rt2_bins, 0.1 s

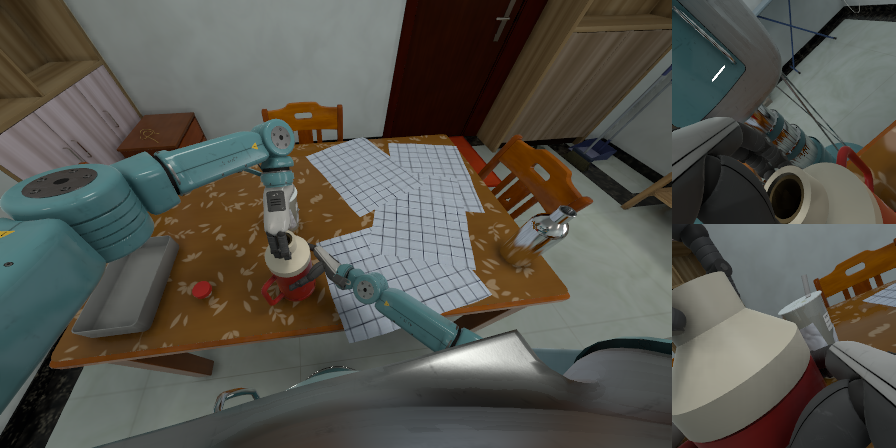R 420 35 122, 9 94 -33, 100 -9 0, 96, tips 15 -10 123, 21 109 121, 4 109 125. L 424 39 243, 0 -1 -100, 100 -8 0, 50, tips 12 -14 125, 23 -79 126, 4 -79 126. Base. Head -13 52. Camera 115 -16 679, 60 -14 -79, -22 -97 0

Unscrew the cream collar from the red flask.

0 128 128 128 128 128 128 17 128 128 128 128 128 128 128 128 128 128 127 128 128 128 103 117 128 130 128 128 126 128 128 128 128 128 128 128 128 128
